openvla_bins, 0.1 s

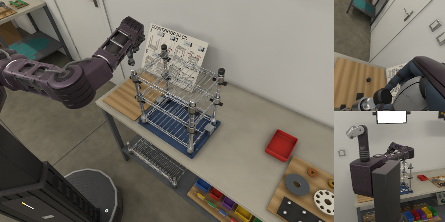R -144 -203 857, 6 64 77, -35 -71 62, 14, tips 12 20 105, 12 55 106, 6 38 53, -9 36 47, -18 35 43. Base. Camera 934, -6 -64 -76

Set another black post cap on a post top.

129 132 134 128 128 128 0 128 128 128 128 128 128 128 128 128 128 128 128 128 128 128 128 128 128
